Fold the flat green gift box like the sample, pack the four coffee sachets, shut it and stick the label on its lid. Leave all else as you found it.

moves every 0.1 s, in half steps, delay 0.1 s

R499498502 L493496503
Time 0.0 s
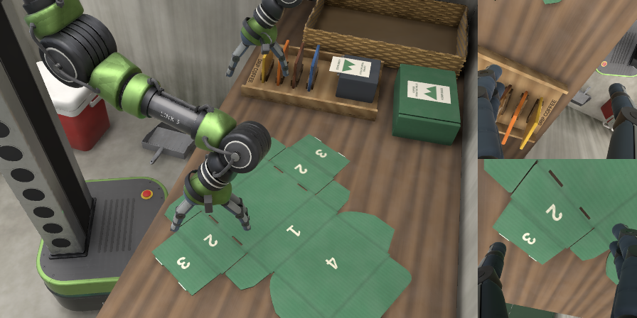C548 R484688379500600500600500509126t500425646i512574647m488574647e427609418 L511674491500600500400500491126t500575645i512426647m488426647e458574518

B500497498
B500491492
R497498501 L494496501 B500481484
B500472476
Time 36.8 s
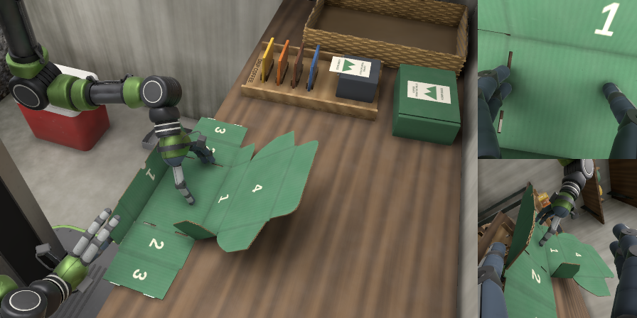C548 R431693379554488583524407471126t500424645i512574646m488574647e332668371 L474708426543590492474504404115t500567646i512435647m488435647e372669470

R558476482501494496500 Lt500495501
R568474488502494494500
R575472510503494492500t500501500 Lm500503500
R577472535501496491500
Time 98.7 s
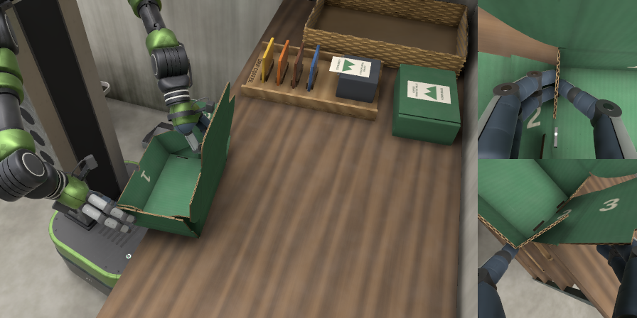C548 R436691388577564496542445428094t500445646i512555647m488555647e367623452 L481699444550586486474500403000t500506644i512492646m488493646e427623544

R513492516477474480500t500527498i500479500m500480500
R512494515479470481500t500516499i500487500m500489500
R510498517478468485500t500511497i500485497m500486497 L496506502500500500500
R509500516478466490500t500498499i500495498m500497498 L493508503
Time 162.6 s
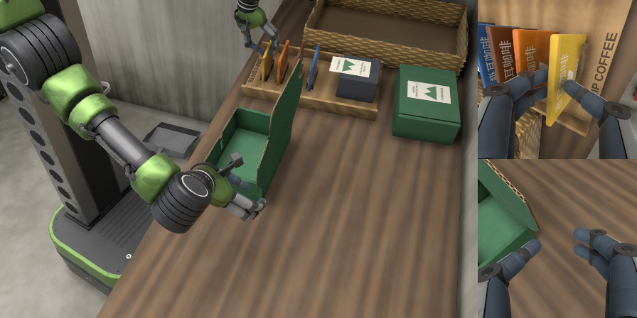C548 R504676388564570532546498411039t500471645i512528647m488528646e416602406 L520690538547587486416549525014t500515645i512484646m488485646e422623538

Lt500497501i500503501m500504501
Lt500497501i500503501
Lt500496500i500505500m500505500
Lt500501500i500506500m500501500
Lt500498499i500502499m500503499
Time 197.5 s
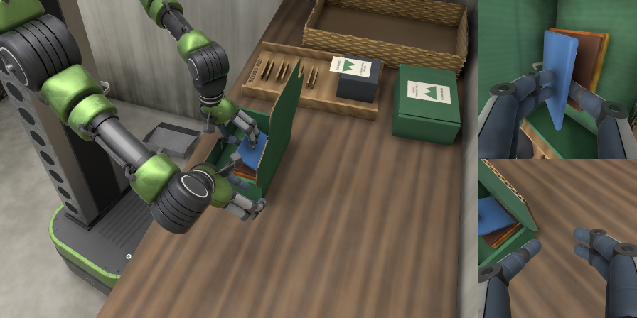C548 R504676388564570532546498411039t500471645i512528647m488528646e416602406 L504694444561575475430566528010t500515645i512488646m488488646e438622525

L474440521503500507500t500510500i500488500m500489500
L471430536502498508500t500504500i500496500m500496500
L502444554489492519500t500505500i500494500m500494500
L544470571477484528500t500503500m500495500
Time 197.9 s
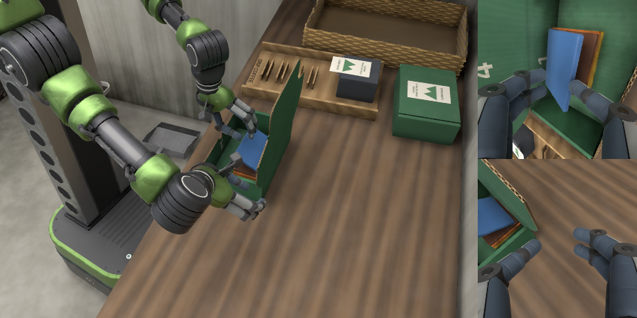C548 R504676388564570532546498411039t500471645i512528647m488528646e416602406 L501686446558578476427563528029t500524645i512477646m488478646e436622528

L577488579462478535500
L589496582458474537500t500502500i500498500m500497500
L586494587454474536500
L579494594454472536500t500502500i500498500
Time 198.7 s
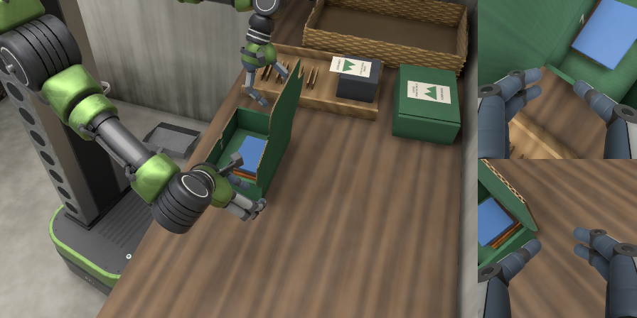C548 R504676388564570532546498411039t500471645i512528647m488528646e416602406 L522681474535580452406531484039t500529645i512473647m488473646e438623535

L580472539457478529500
L575470517464482524500
L552476501477490516500
L524486500489494509500
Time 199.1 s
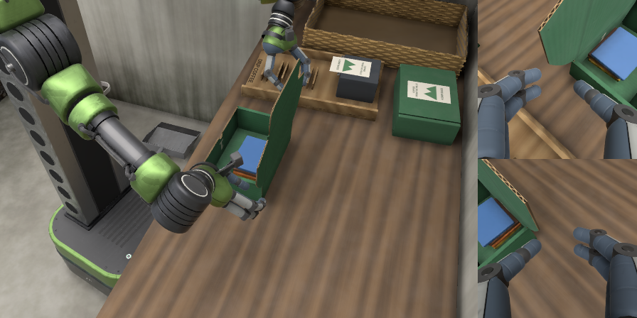C548 R505676388564570532546498411039t500471645i512528647m488528646e416602406 L536677482529570435406506465039t500529645i512472647m488473646e453620535

hold
L497496501
hold
hold
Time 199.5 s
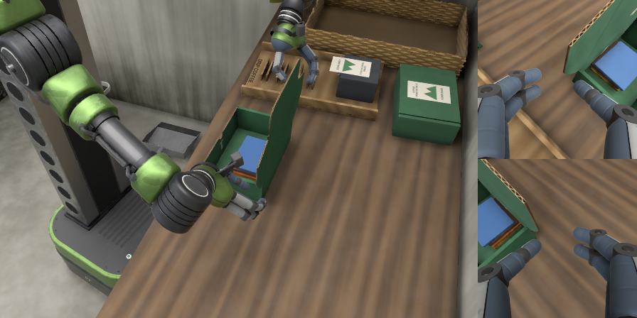C548 R504676388564570532546498411039t500471645i512528647m488528646e416602406 L538675482528569433407502463039t500529645i512472647m488473646e454620536

hold
hold
L498500499
L497498498
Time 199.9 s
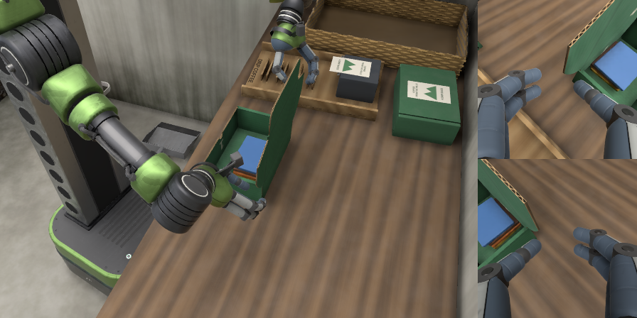C548 R505676388564570532546498411039t500471645i512528647m488528646e416602406 L538676482528569433407502463039t500529645i512472647m488473646e454620535

hold
hold
hold
R508496527501502503500t500501500i500499500 L500498483502500504500
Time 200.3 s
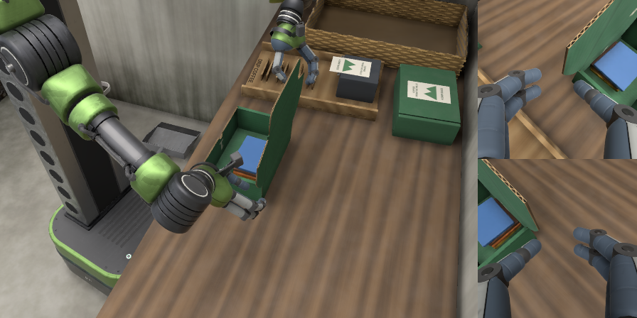C548 R504676388564570532546498411039t500471645i512528647m488528646e416602406 L538675482528569433407502463039t500529645i512472647m488473646e454620535

R517496553503504507500t500500501 L499498466503500507500t500498500i500502500m500502500
R520496567503504507500t500504499i500497499m500497499 L498498457503500507500t500497500i500503500
R518498563t500503500i500497500m500497500 L492498458501500506500m500502500
R511498551t500505500i500495500m500496500 L484498463t500496500i500504500m500504500
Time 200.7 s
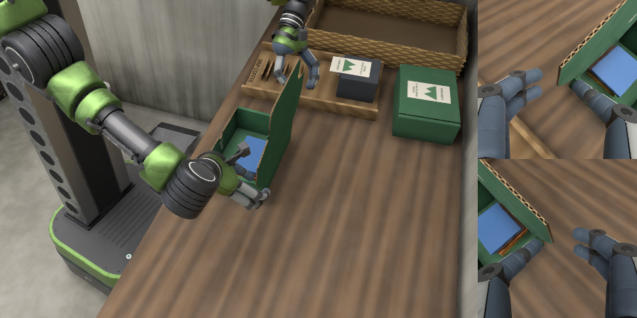C548 R508676397563571531544501410035t500474645i512526646m488526646e415605412 L538676475525571434407499463035t500527645i512475647m488474646e456619534

R505498542500502500500m500497501 L479498467t500498500i500502500m500502500
R501496527t500501500i500499500m500499500 L481498478t500493498i500505499m500505499
Rt500506498i500495499m500495499 L489498488500500500500t500499500i500501500m500500501
Rt500501500i500499500m500498500 L495498497t500495499i500504499m500504499
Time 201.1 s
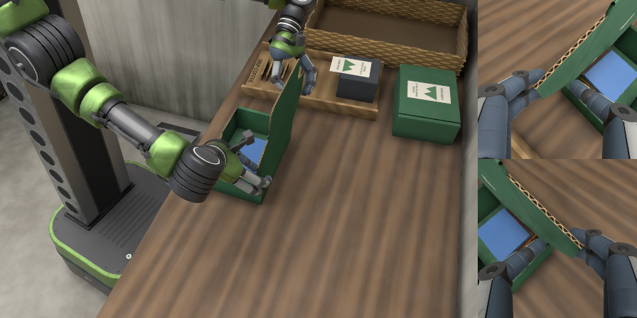C548 R509675402563572531543501410028t500477645i512522646m488523646e413607415 L535675471525571434407499463027t500522644i512478646m488478646e455619533

Rt500503500i500496500m500497500 Lt500494499i500505499m500505499
Rt500503501i500496501m500496501 Lt500490497i500509498m500509498
Ri500496500 Lt500491497i500508498m500508498
Rt500504500i500495500m500495500 Lt500492497i500508498m500508498
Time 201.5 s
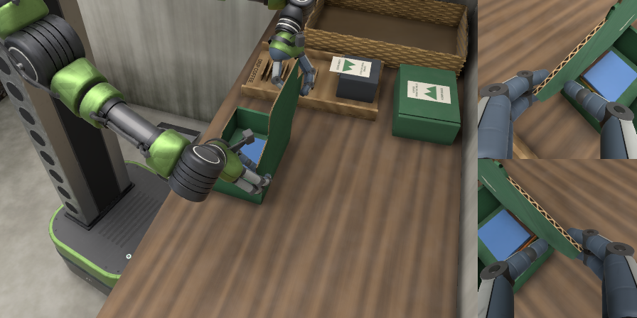C548 R509676402563572531543501410022t500480645i512518647m488520647e413607415 L535676471525571434407499463015t500515643i512484645m488483645e455619533

Rt500505500i500495500m500494500 Lt500496499i500504499m500505499
Rt500505500i500495500m500494500 Lt500497500i500503500m500505499
Rt500505500i500495500m500494500 Lt500496500i500502500m500506499
Rt500499500i500495500m500499499 Lt500495499i500502500
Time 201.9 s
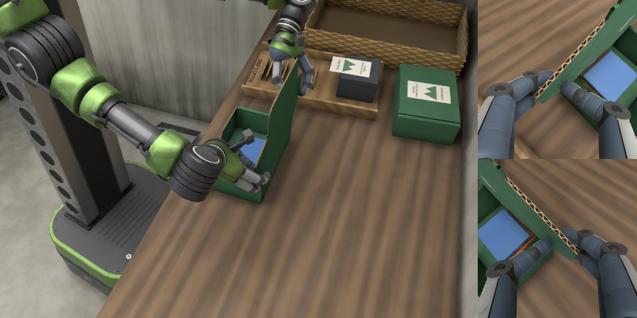C548 R509675402563572531543501410011t500486646i512512647m488515648e413607415 L535675471525571434407499463007t500512642i512490644m488485645e455619533

Rt500499500i500495500m500500499 Lt500494498i500503499m500508498
Ri500495500 Lt500494498i500503499
Ri500495500 Li500503499m500509497
Rt500504499i500498499m500497499 Lt500494498
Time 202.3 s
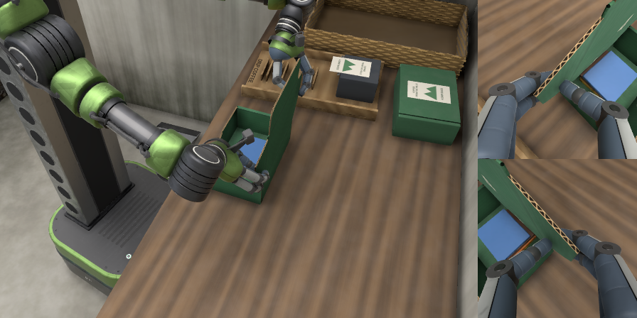C548 R509676402563572531543501410010t500485646i512508647m488516647e413607415 L535675471525571434407499464005t500511642i512492643m488485645e455619533

Rt500508497i500497498m500493498 Li500502500
Rt500506497m500494498
Rt500505498i500498499m500494498 Lt500494498m500509497
Rt500505499i500498499m500493498
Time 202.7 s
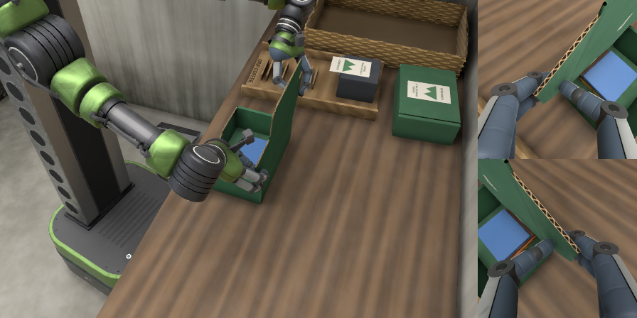C548 R509676402563572531543501410004t500488644i512505645m488514647e413607415 L535675471525571434407499464003t500510642i512494643m488486645e455619533

Rt500506499i500497499m500492498 Li500501500
Rt500507497i500496498m500491497 Lt500494498m500509497
Rt500508497i500495498m500490497 Lm500510497
Rt500509496m500490496 Li500502500
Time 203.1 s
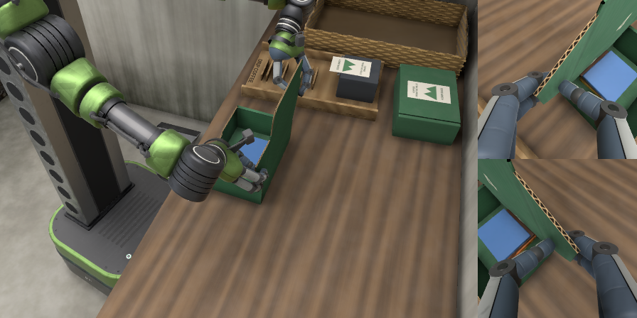C548 R509676402563572531543501410002t500489644i512504645m488514647e413607415 L535675471525571434407499464003t500510643i512494643m488486645e455619533

Ri500494497m500489496 Lt500493498
Rt500510496i500494497
hold
Lt500492497i500503499m500511496
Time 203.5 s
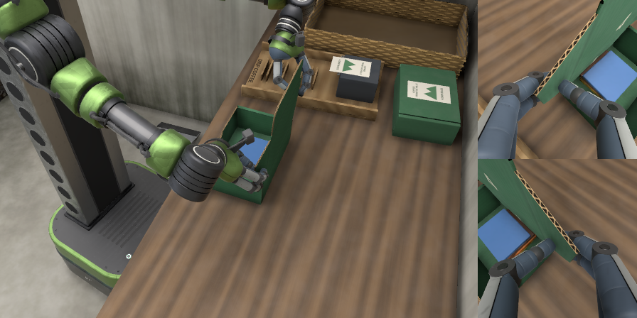C548 R509676402563572531543501410001t500490644i512503645m488513646e413607415 L535675471525571434407499464002t500509643i512494644m488486646e455619533

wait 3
R488498504498508499500 L488500504499492497500
R479498510498516496500 L479500505499484497500
R473498515498524496500 L469500506498476496500
R472498520499528494500 L466500504498470496500
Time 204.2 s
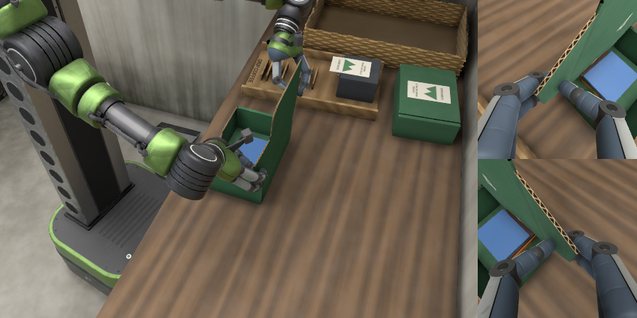C548 R507676403565571527539500408001t500490644i512503645m488513647e407612420 L534675471529571436409500459001t500509643i512495644m488486646e449621534

R475498522501534496500 L465500498498464496500
R479500524501538496500t500509496i500494497m500488495 L467500495498458496500
R482500527501542496500 L467502492497454498500
R484502528501546496500 L468502490495452497500i500504498m500512496
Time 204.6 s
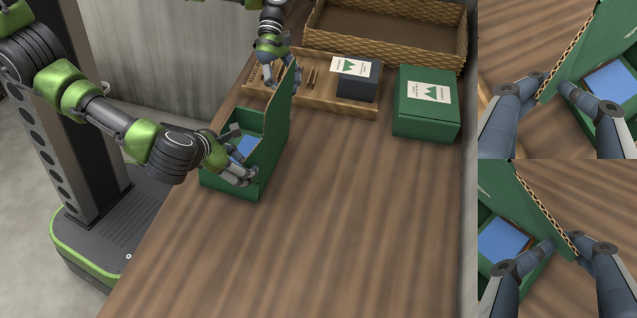C548 R504675405570570515523498403001t500491644i512504645m488513647e398617426 L530675472541570441417501444000t500508643i512494644m488486646e438623536

R487502530500548493500t500507497i500492496 L469502489495452497500
R490502532500548493500 L470502487495452497500
R493500532500546493500 L473502487495452497500i500506498
R496502531500546493500 L477502484494452494500
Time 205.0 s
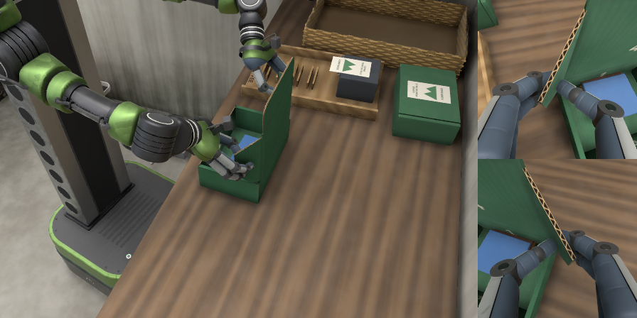C548 R502676409573568496496498400000t500491644i512504645m488511646e386621436 L525676470557568454436502423000t500507643i512493644m488488646e425623540

R497502529498546492500i500490496m500492497 L479504481494452494500
R497504529500546490500 L479506478493452493500
R497504529501544488500 L477506480491456492500
R497504529500540486500 L477508480491464489500
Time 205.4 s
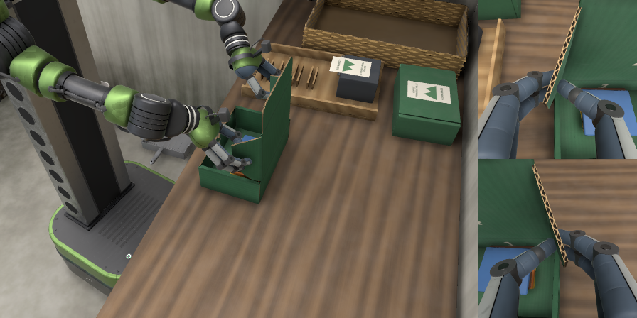C548 R501676414572565473466499406000t500491644i512505645m488509645e375623443 L522676468571564472463501407000t500507643i512493645m488489645e418622546

R496508527500526483500 L477510487488478485500i500507497m500507498
R493510522497514479500i500489494m500495498 L477514492487490479500
R490514515494504477500 L478516500487500477500
R487516513490498476500 L479520505489504473500i500509496m500505498
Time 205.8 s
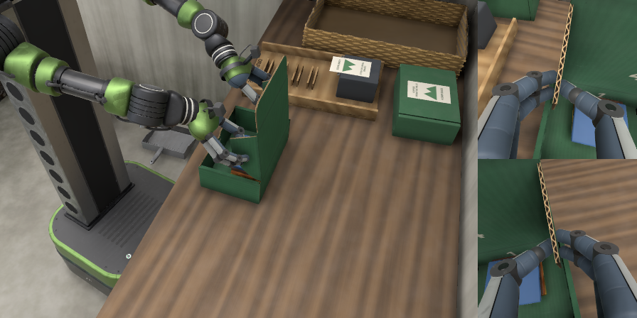C548 R500677417572558463453502412000t500491644i512505646m488508645e371623445 L519677466579557478475498403000t500507643i512492645m488491645e417622549

R484516509488494475500 L482522509490506472500
R483518508486492474500i500487494m500497499 L482524509493508471500
R482522505483490472500 L483526510494510469500
R482524505482488473500 L484528509496512471500
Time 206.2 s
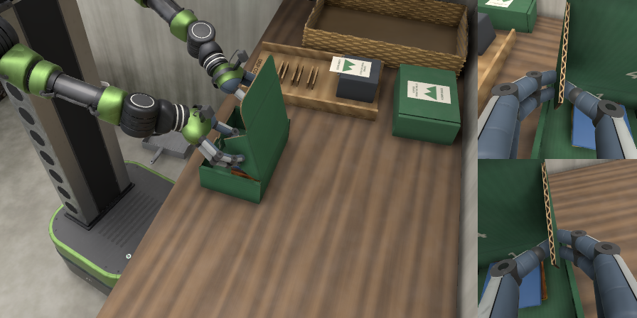C548 R498679418580545461455504411000t500491644i512506645m488508645e368623445 L516679466586542473472496404000t500507643i512492645m488492645e415621551

R485526504482486473500 L486528510496514471500
R488524504480484477500 L489528509497516472500i500510495m500503499
R489522502480484479500 L493526510500518471500
R489522502480482484500 L494524508506522470500
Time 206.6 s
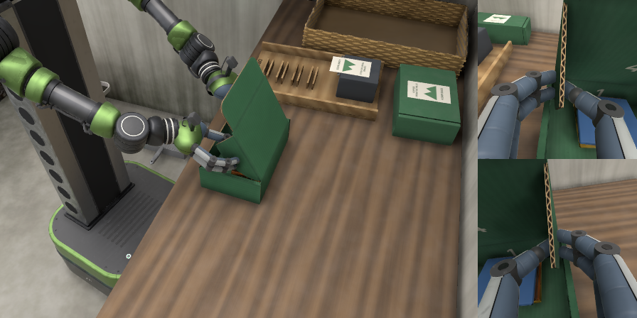C548 R495683419589528463461501408000t500491644i512506645m488507645e369623445 L514683468590527465464499407000t500507643i512492645m488492645e415621550

R492520502482482488500 L497522508510524468500
R493520503481482492500m500499500 L498522506512528467500
R494518501480484494500 L498520506514530468500
R496514502483486496500t500504499i500493497 L498520503512526475500
